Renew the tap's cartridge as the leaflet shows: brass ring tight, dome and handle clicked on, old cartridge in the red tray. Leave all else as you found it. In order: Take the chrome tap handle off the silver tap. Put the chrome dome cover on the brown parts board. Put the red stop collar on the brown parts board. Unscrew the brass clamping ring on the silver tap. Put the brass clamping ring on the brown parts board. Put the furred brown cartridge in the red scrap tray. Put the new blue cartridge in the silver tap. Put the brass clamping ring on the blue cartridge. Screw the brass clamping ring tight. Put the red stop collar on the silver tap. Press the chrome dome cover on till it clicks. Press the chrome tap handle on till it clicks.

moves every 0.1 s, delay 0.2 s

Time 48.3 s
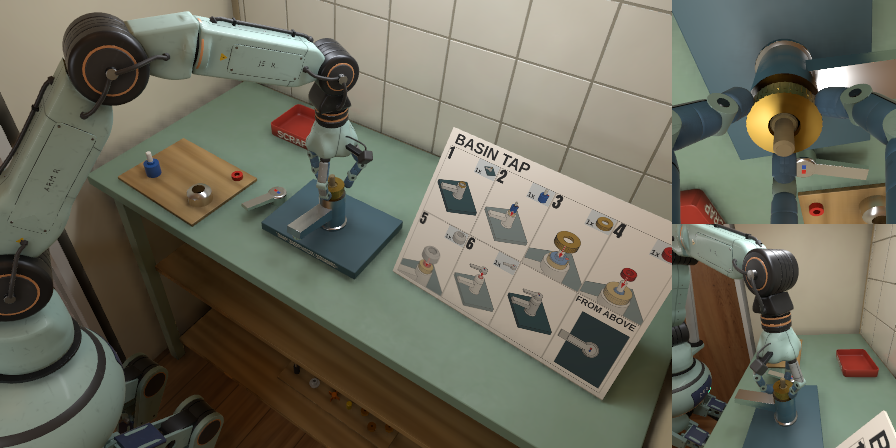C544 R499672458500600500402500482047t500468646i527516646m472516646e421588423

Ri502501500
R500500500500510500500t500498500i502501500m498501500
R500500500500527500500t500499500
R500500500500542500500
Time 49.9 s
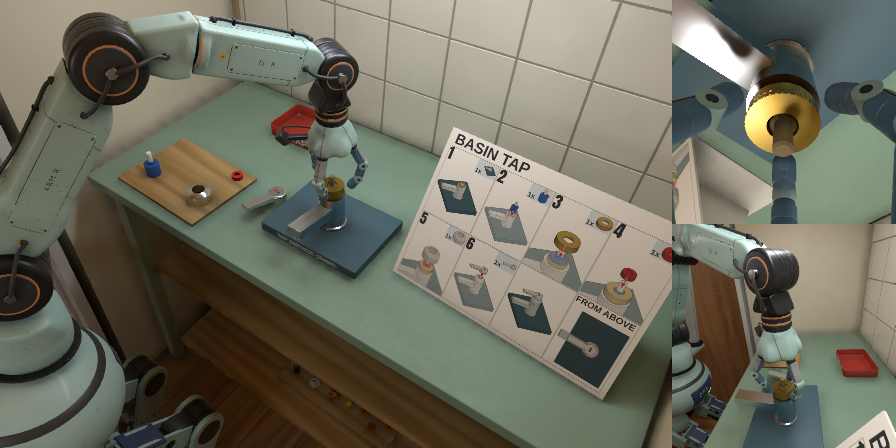C544 R499672458500600500561500579059t500463646i532519646m468519646e422589423

R500500500501557499500
R500500500501557500500
R500500500501558500500
R500500500500558500500
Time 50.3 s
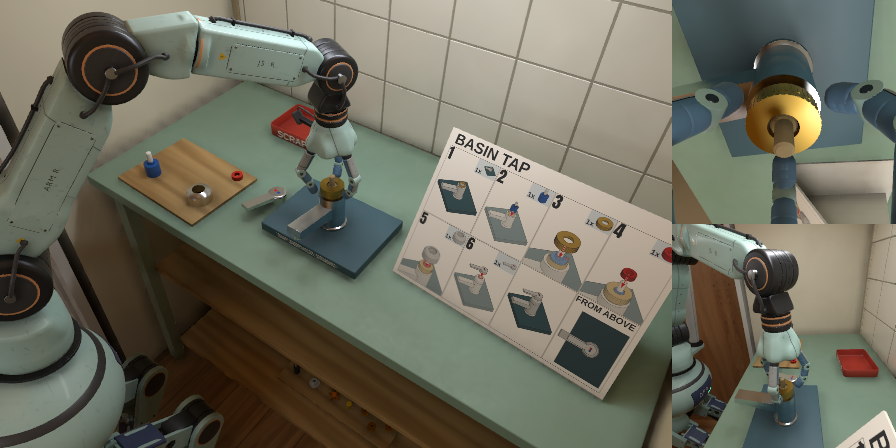C544 R498672458500600500600500504059t500463646i532519646m468519646e421588423

R500500500500557500500
R500500500501554500500t500502500i497498500m503498500
R500500500501549500500t500509498i489493497m511493497
R500500500500535500500t500504500i496498500m504498500
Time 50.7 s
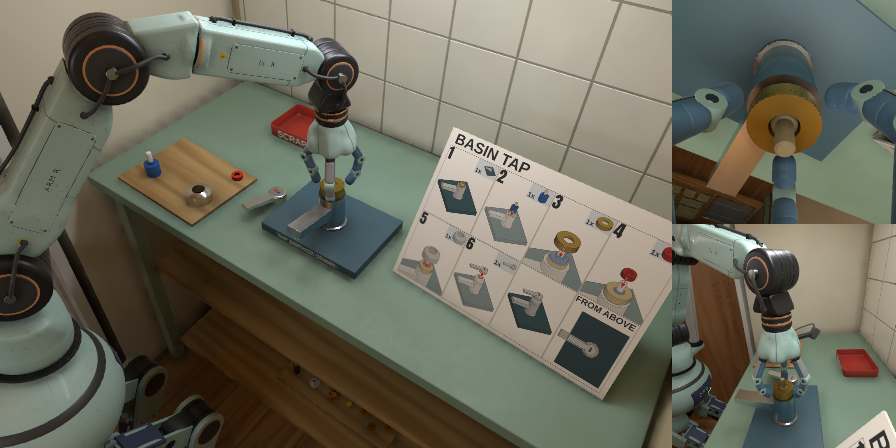C544 R499672458500600500568500427059t500463646i532519646m468519646e422589423

R500500500500516500500t500504501i497498501m503498501
Rt500502501i503502501m497501501
Rt500504501
Rt500505500i502501500
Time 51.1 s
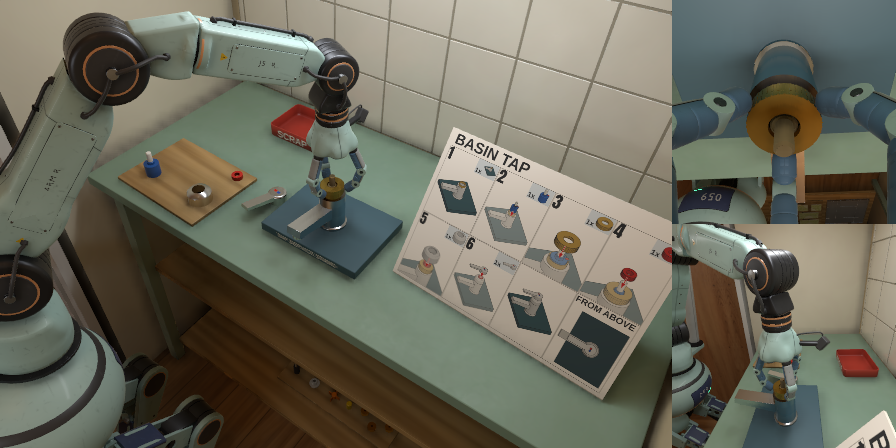C544 R499672458500600500532500405047t500468646i527516646m473516646e422589423

Rt500505498i493496498m507496498
Rt500517492i477487490m523487490
Rt500528485i465479479m536480479
Rt500531483i463478475m537479475
Rm536480476
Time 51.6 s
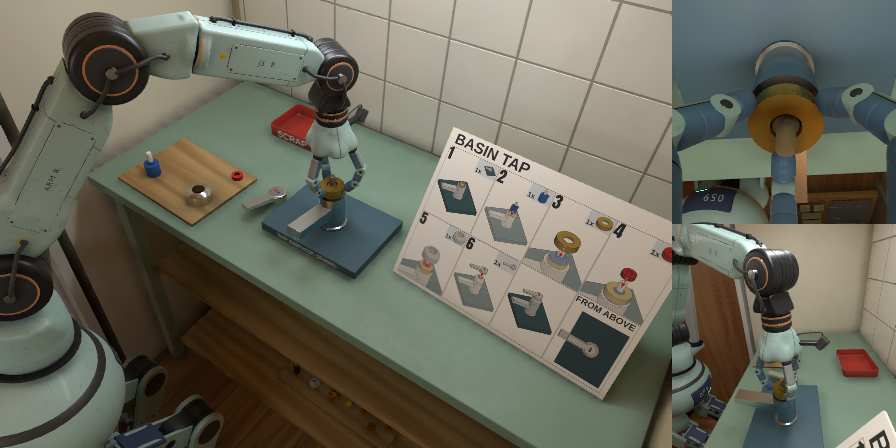C544 R498673458500600500533500405042t500472646i526515645m475514645e422589423

R501499500500490500500
R501499500500473500500i464478476
R500499500500458500500t500530484i465477476
R500499500499449500500
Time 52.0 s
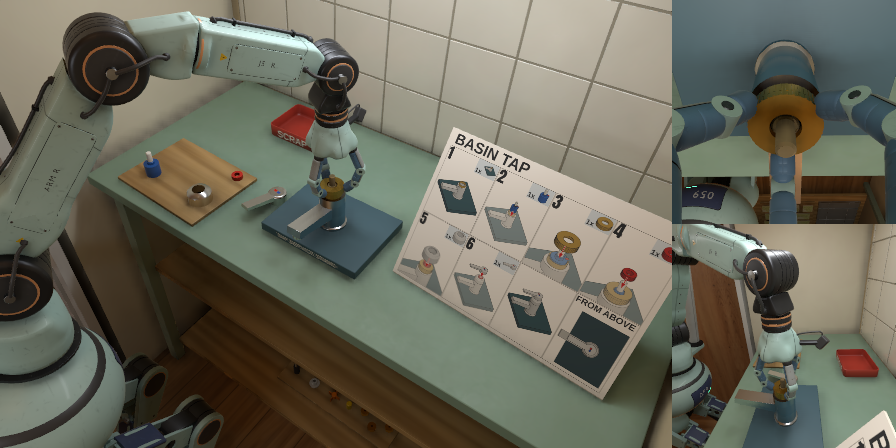C544 R498673458500600500550500413040t500473645i524516645m475513645e422589423

R501499500499444500500
R501499500500442500500
R501499500500442500500
R501499500500442500500i466476476
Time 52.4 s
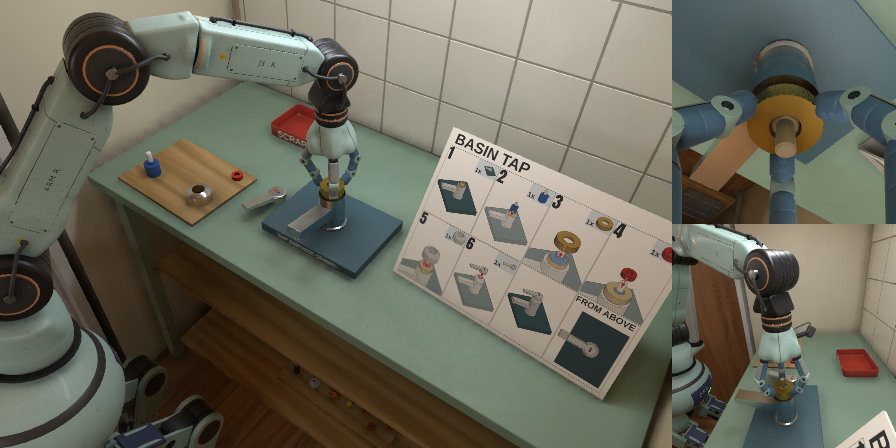C544 R498673458500600500597500476040t500473645i524516645m475513645e422589423

R501499501500442500500
R501499501500443500500
R501499501499443500500
R500499501499442500500
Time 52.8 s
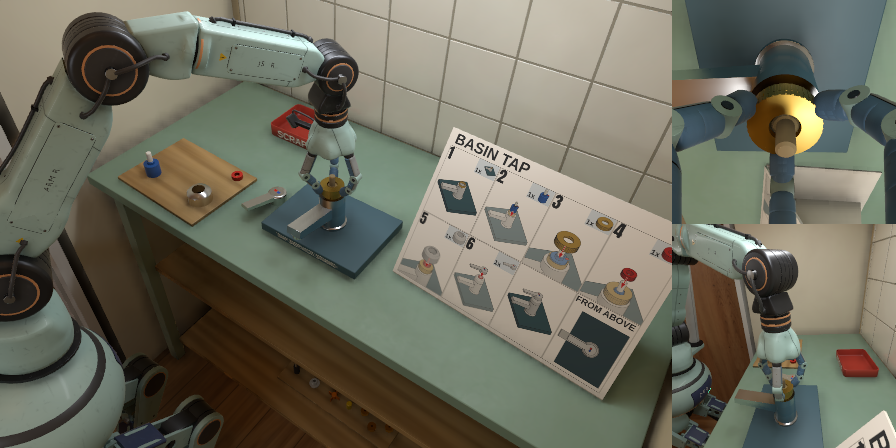C544 R498673458500600500581500559040t500473646i525515645m475513645e421588423

R500499501500441500500
R500499501500442500500
R500499501499443500500i466476476
R500499501499443500500
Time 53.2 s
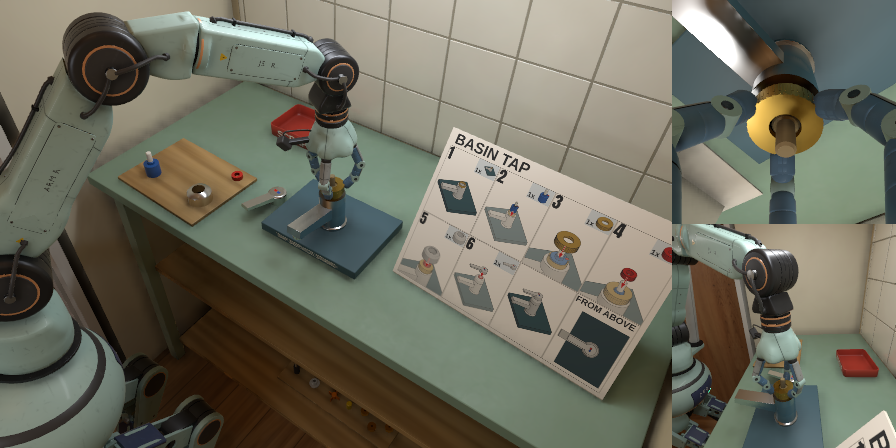C544 R499672458500600500506500600040t500473645i525515645m475513645e421588423

R499499501500443500500
R499499501500442500500
R499499501500443500500
R499498501499443500500
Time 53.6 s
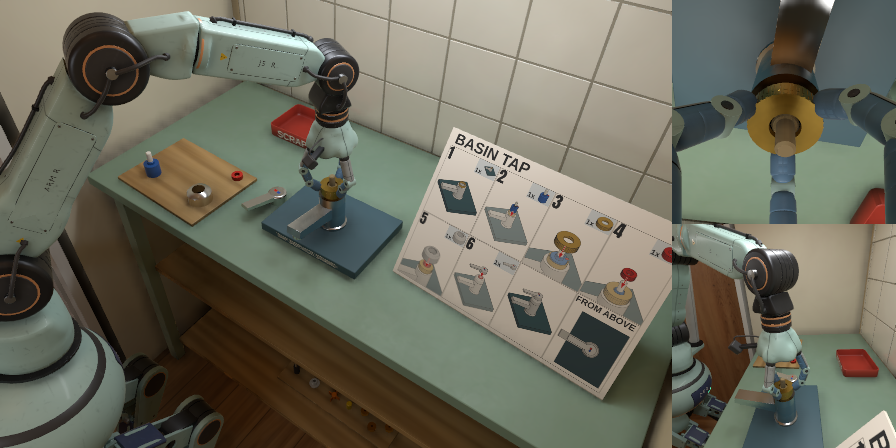C544 R499672458500600500428500569040t500473646i525515645m475513645e421588423

R499497500499445500500
R499497500500451500500
R500499500500466500500
R500500500500484500500
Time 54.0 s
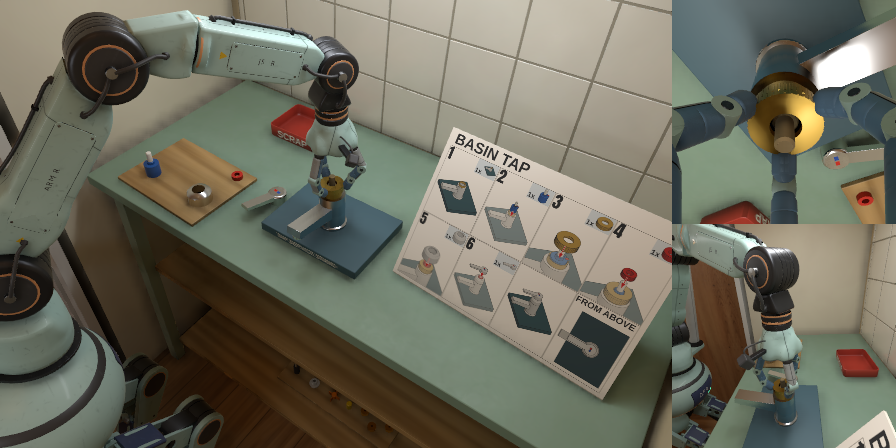C544 R499672458500600500400500496040t500473645i526514645m476514645e421588423

hold
hold
R500491500
R500482500
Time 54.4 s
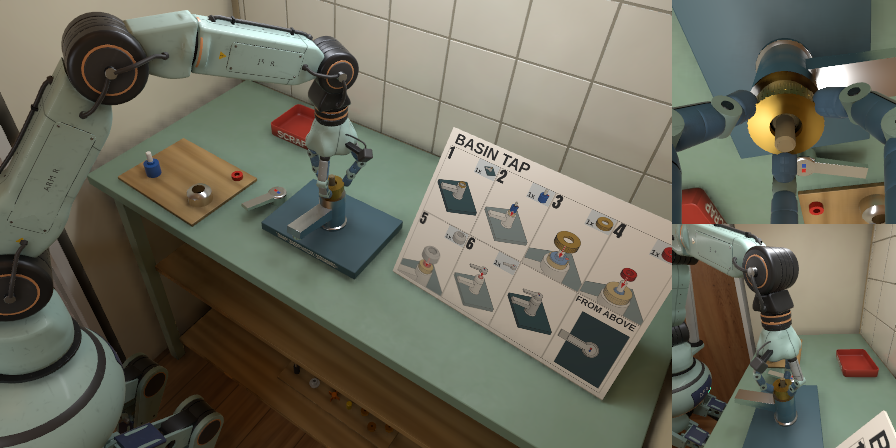C544 R499672458500600500402500482040t500473645i526514645m476514645e421588423

R500475500i465476475m534479476
R498473501500501500500
R488478508500507500500
R476486516500513500500
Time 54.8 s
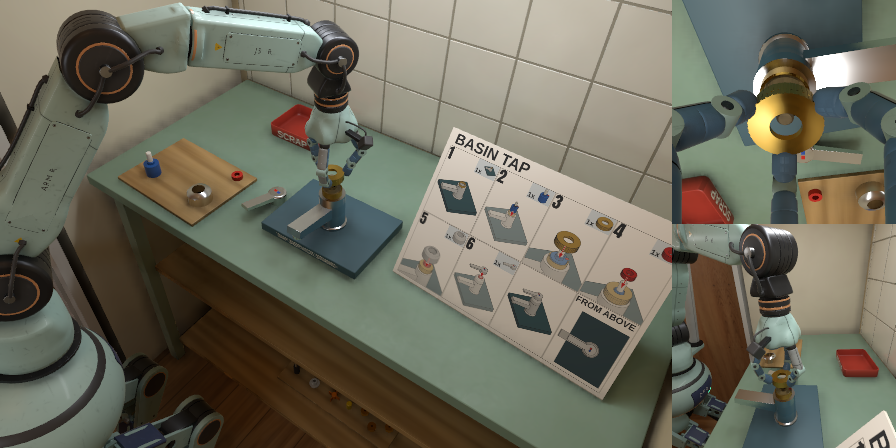C544 R498662458500600500402500482040t500473646i526514645m476514645e419587422

R466495523500518500500
R460502526500521500500t500530485m533479477
R457506528500522501500
R456508529501522501500
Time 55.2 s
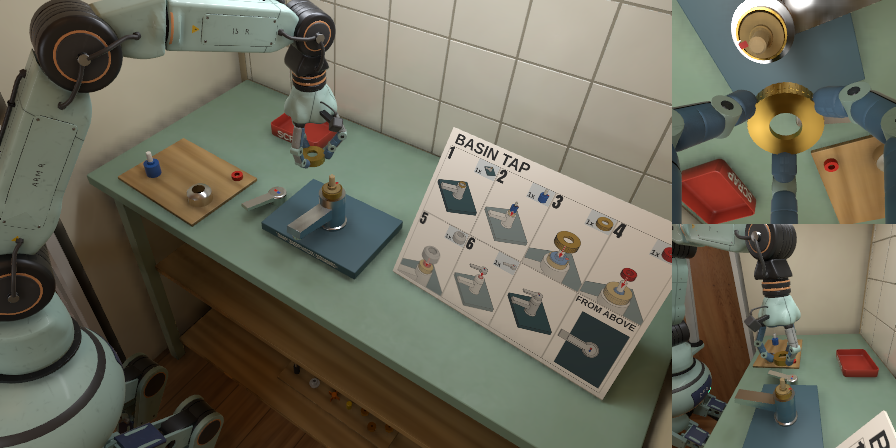C544 R485659467501600500400501508040t500473646i526514645m476514645e411582423

R456510529501522500500
R457512528500522500500
R458514528500522501500
R458514528501522501500
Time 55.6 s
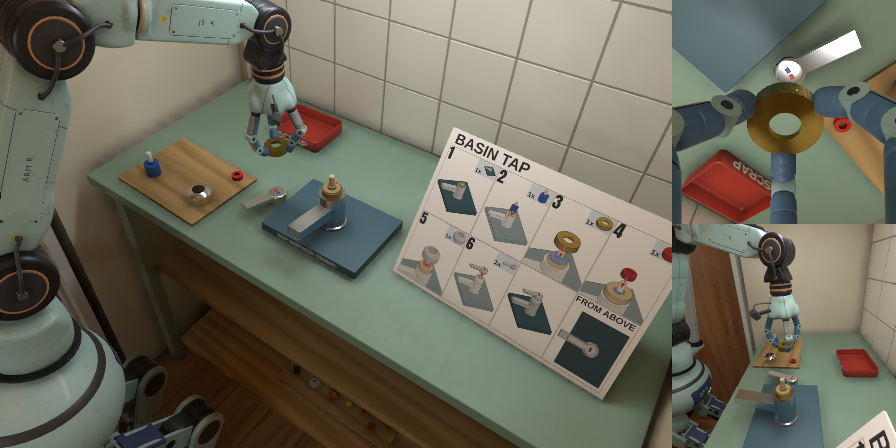C544 R466663480501600499409501540040t500472646i526513645m476513645e402579424

R458515527501522501500
R458518527501523501500
R460521527501523501500
R462523525501522501500t500530484m533478477
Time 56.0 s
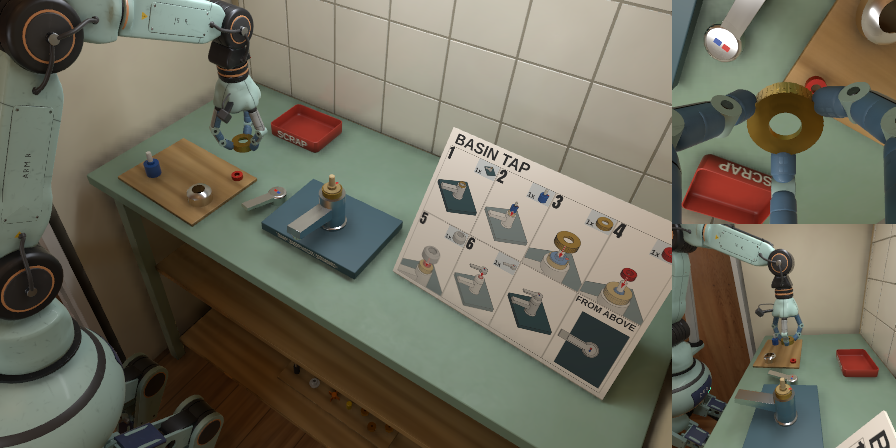C544 R447670493500600500427501569040t500472646i526513645m476513645e398579427

R464526523501521500500
R469528520500520500500
R480526513500516501500
R490520507501511501500
